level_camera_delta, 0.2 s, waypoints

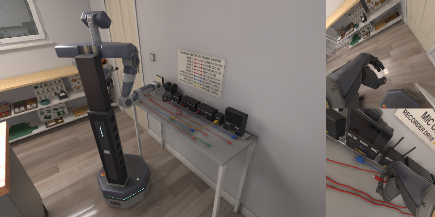R -6 790 1505, -4 100 6, 85 0 53, 0, tips 18 38 104, 19 57 107, 7 44 63, -10 41 57, -22 41 52. L -568 726 1759, 21 97 -8, 74 -21 -64, 23, tips 15 -28 124, 23 -66 125, 6 -66 125, -10 -40 66, -21 -39 60. Base. Camera 835, -2 49 87, 100 5 0

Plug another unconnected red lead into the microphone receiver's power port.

R518479467499530502501t505525481i507473478m500500500r500500500l500500500 L500500500t500500500m500500500r500500500l500500500 B500500500
